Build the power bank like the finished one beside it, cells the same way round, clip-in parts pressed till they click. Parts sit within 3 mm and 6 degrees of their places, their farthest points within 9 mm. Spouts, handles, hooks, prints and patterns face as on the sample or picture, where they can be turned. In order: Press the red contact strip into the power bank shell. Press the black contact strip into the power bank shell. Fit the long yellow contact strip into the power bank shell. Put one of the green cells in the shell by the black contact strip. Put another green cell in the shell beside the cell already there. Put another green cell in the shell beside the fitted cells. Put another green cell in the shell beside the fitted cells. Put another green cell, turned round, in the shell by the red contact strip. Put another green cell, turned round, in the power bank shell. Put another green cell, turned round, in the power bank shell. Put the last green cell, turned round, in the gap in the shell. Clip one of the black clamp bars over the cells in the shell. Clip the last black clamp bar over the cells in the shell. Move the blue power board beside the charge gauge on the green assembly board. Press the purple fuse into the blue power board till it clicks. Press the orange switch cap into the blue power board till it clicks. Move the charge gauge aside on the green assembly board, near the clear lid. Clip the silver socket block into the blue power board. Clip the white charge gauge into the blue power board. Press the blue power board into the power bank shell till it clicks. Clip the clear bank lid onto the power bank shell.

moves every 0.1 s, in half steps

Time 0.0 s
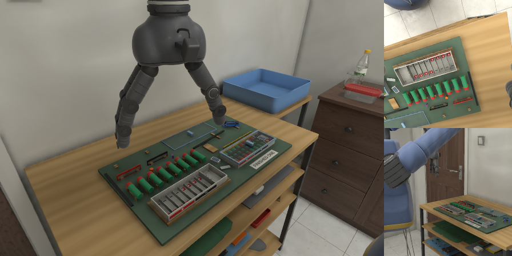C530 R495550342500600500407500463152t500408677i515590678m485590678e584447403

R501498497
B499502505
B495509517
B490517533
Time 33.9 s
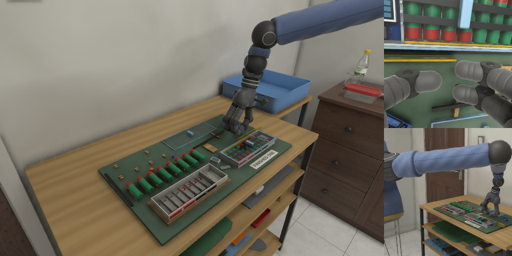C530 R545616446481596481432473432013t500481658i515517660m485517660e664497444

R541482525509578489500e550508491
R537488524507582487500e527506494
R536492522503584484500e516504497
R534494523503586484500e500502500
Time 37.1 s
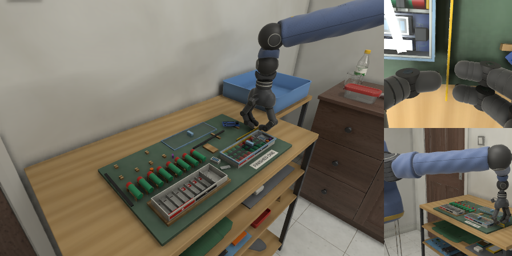C530 R570621464500600500432500573011t500482658i515516660m485516660e671501444

Ri500495500m500495500
Rt500504500i500495500m500495500
Ri500495500m500495500
Rt500504500i500496500m500496500
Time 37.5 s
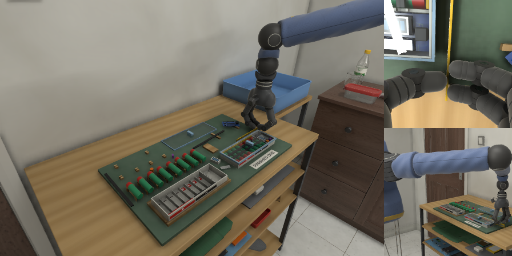C530 R570621464500600500432500573000t500488659i515509660m485509660e671501444

Rt500504500i500497500
Rt500501499i500498499m500498499
Rt500502498i500498498m500497498
Rt500503498i500496498m500496498
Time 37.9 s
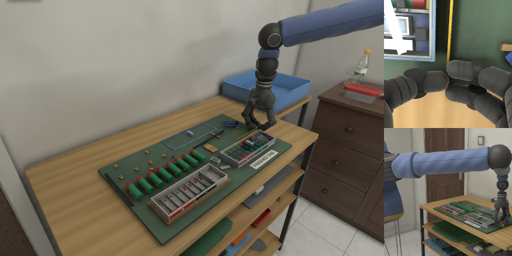C530 R570621464500600500432500573000t500489659i515507660m485508660e671501444

Rt500504498
R499494498
R499490498t500505497i500496498m500496498
R499480496
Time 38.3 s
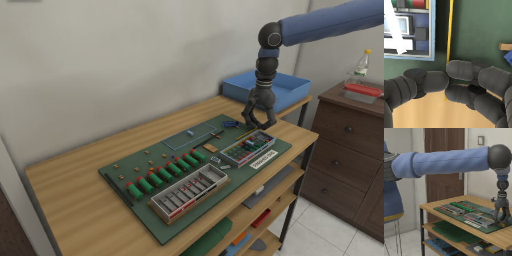C530 R570620464500600500432500573000t500489659i515507660m485507660e671501444

R499466496e508486498
R489456485500494500500t500506496i500495497m500495497e497480499
R470452463500484500500e482478502
R449460443499470498500e458482507
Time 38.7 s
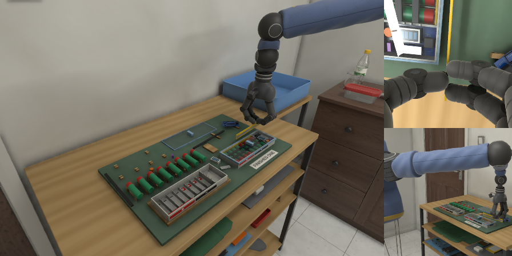C530 R566612460500600500427500568000t500489659i515507660m485507660e670497443

R436478430497458499500t500508496i500494497m500494497e438482509
R433492425497450497500e426484511
R435498426497444497500t500508494i500493496m500493496e423486509
R436496430497438497500e423484507
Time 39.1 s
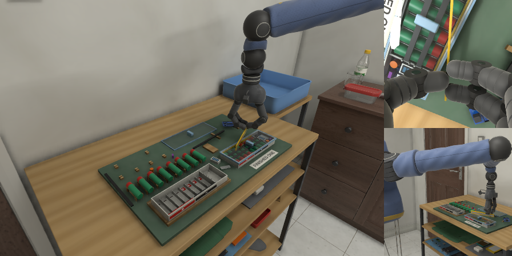C530 R554610447502600499409502541000t500490659i515508661m485508660e655493445

R441498432497436497500e424486505
R442496434497434499500e427484502
R444496436497432499500
R447496437499432496500
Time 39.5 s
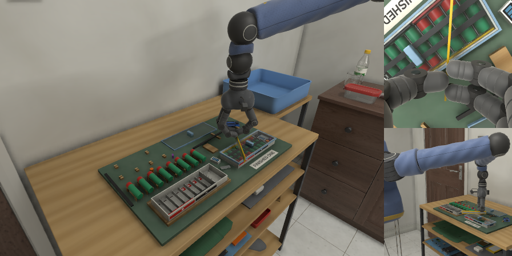C530 R541610432505600500401505488000t500489659i515507660m485507660e639489445

R447496439499430496500
R446496441499430496500e420482491
R448498441501430497500e419480488
R448496441501430497500e420482485
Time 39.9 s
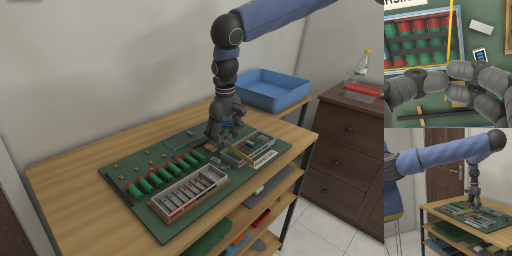C530 R530611420507600504419508442000t500489659i515507660m485507660e621484443

R450496440501428497500e424486484
R450496440501428497500e425486481
R449498438502430499500e426486479
R447498439504430499500
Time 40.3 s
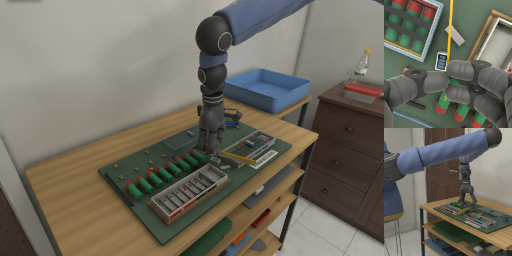C530 R519611408506599509459511409000t500489659i515507660m485507660e605480439

R447496439504430499500
R447496437504430499500
R447496437503432501500e437488473
R444496436503434501500
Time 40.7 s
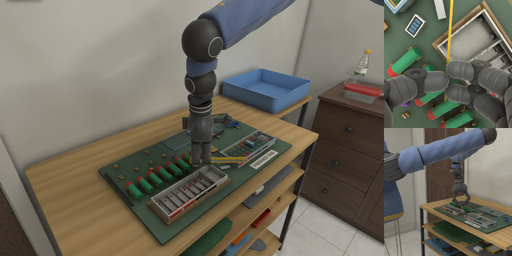C530 R508610395501599514508514401000t500489659i515507660m485507660e590477434

R444496434503434501500
R441498431504436501500
R438498429503440501500e435494466
R436498428503448501500
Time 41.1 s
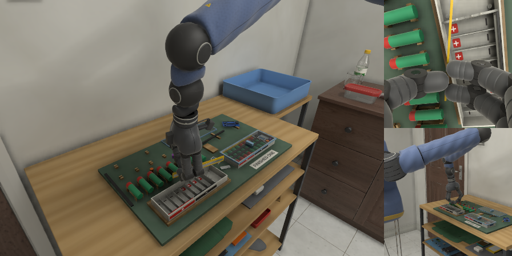C530 R495610381495599515550516415000t500489659i515507660m485507660e576475427

R438496427503456503500
R446500435501466504500
R460504452501478502500
R477504472500488500500e474504485
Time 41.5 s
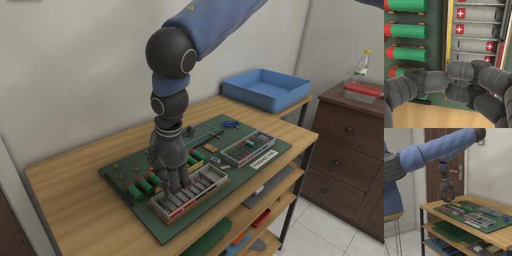C530 R485611370490598515567518428000t500489659i515507660m485507660e565475420

hold
R499498496
hold
hold
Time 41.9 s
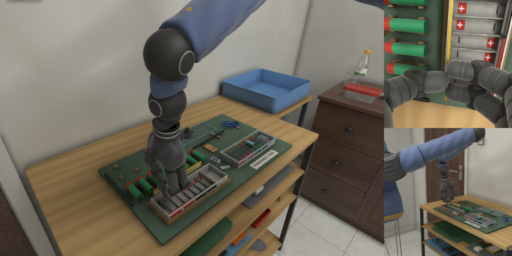C530 R484611369490598515568517429000t500489659i515507660m485507660e563474419

hold
R499506496
R499514498
R499518498
R497516499
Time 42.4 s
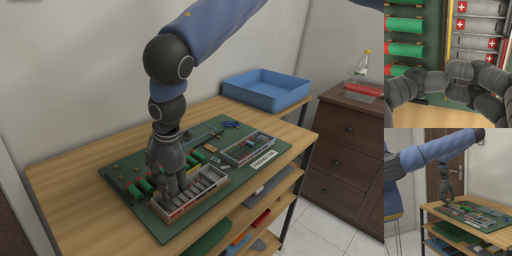C530 R484614369490598515568517428000t500489659i515507660m485507660e562476419

R497510499
R496502501
R496498499
R497498497
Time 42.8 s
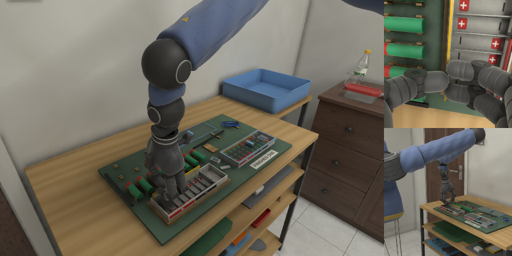C530 R483616369490598515568517428000t500489659i515507660m485507660e562478419

R499498496499500503500
R499500498497500505500
R502502499
R501504497
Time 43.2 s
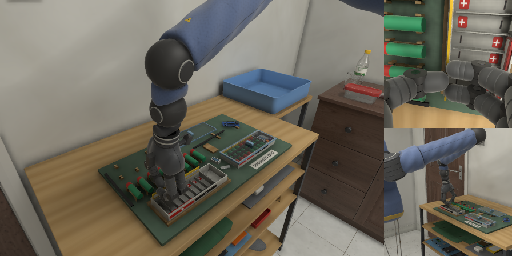C530 R483616369488598513567518428000t500489659i515507660m485507660e563479420

R499506498
R499510498497498499500
R500508500489500493500
R498504501483500486500
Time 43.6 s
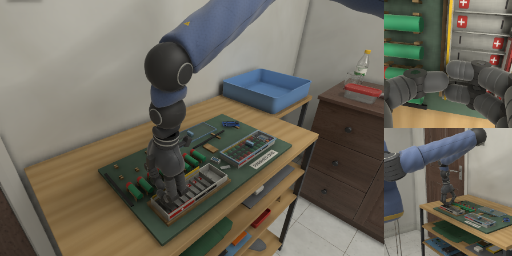C530 R483618369490599510568514428000t500489659i515507660m485507660e564481421

R498500501486500488500
hold
hold
Rt500507496i500495498m500495498
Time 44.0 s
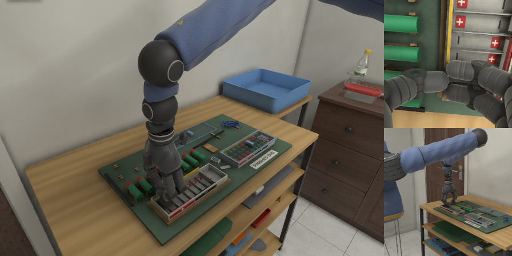C530 R483618370496600504568506427000t500489659i515507660m485507660e564482422

Rt500502499i500498499m500498499
Rt500499500i500501500m500501500
Rt500498500i500502500m500502500
Rt500496500i500504500m500504500
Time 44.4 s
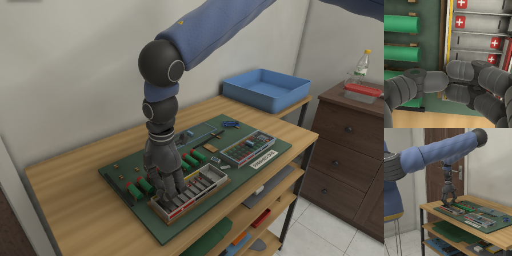C530 R483618370496600504568506427000t500488659i515508660m485508660e564482422

Rt500492500i500509500m500509500
Rt500494500
Rm500506500
hold
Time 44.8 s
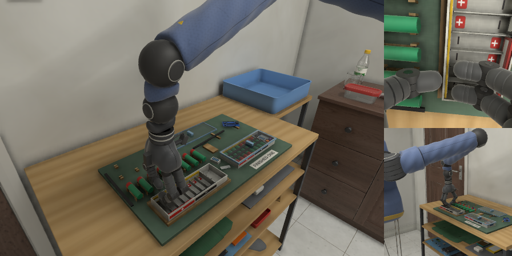C530 R483618370496600504568506427012t500481659i515516660m485516660e564482422

Ri500501500
R499496498
R499492498
R503490501
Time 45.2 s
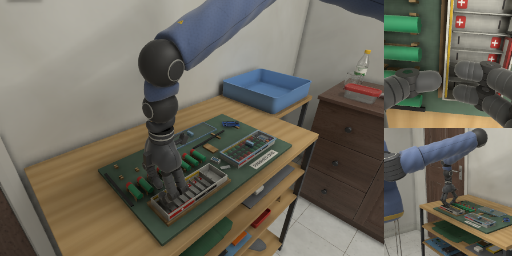C530 R483618370496600504568506427013t500481659i515517660m485517660e564482422

R514488519496500495500e520494511
R527490540491500490500e536496520
R534492550
R536496548
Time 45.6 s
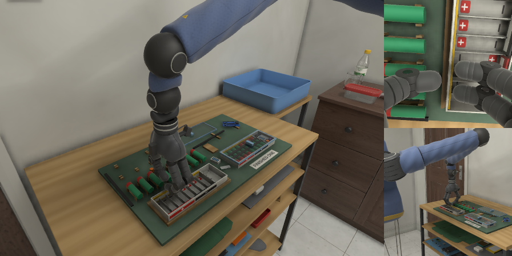C530 R488616377500600500568500427013t500481659i515517660m485517660e571481426

R523502528
R509506508
R499508496
R499508496
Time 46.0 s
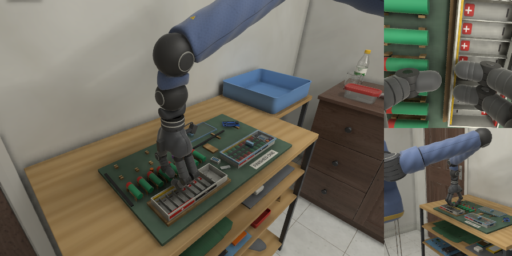C530 R491618381500600500569500427013t500481659i515517660m485517660e574482428

R499506498
R501506497
R499506498
R499506498
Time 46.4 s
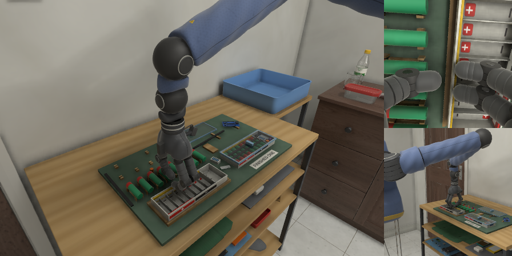C530 R491620381500600500568500427013t500481659i515517660m485517660e574483428

R499502498
hold
Ri500501501
hold
Rt500499499i500503501m500503501
R499496498t500499500
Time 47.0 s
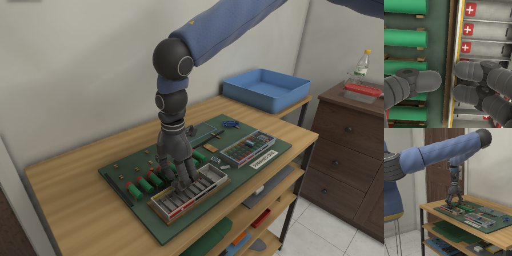C530 R491620381500600500568500427014t500481658i515517659m485517659e574483428

R499492498i500504502m500503502
R499486498
R501480497i500501500m500501500
R503474501500502500500i500499499m500499499
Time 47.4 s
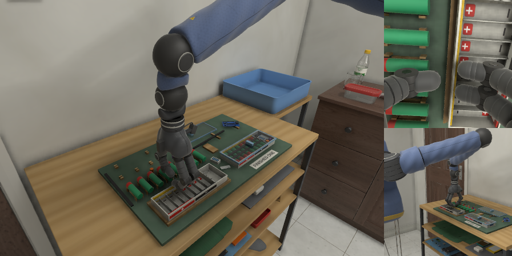C530 R491617381500600500568500427017t500480659i515520661m485519661e575482428

R504470507499508498500
R513476527497526497500e526492511
R523486545494544495500
R528494556492560496500
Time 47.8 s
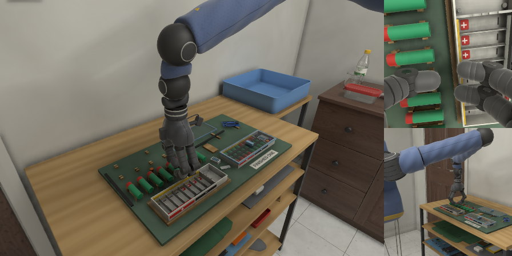C530 R494613388501600497550497414016t500480659i515519660m485519660e580480431

R527496554492570496500
R524498549492574496500
R523498545491576497500e562534531
R523498545491576499500e568532531
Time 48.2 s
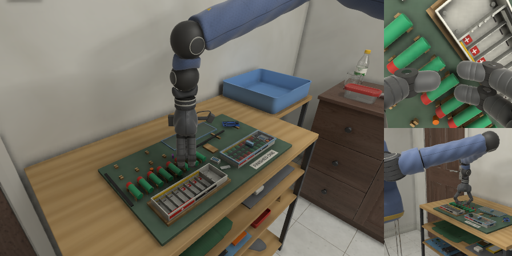C530 R499613399500599490498490401016t500480659i515519660m485519660e593487438

R523498545490574501500e577534531
R525498547490574503500
R526498549493574504500
R526498550493568504500
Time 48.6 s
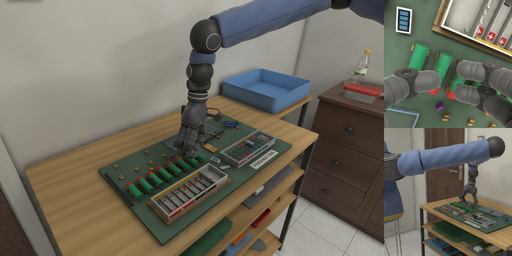C530 R504613409491599485448483416016t500480659i515519660m485519660e610494444

R525500547493558504500e577528518
R521502540497540503500
R515502529499524503500
R506502513
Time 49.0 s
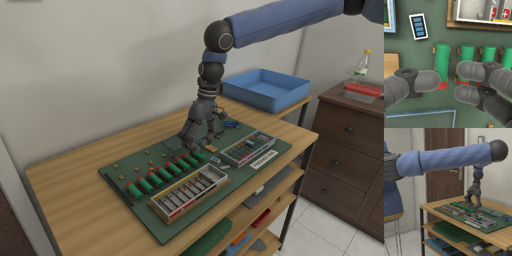C530 R508614417485598485429479433016t500480659i515519660m485519660e622498446

hold
R499498498
hold
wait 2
R501512496
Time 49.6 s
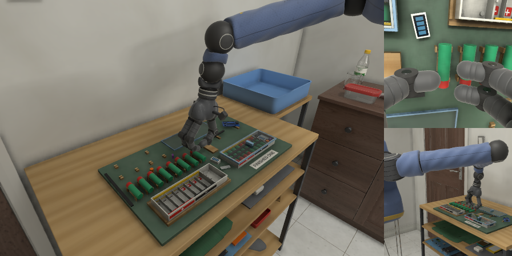C530 R508614417485598485429479433016t500480659i515519660m485519660e623498446

R501524496
R501528497
R499520498
R501514496
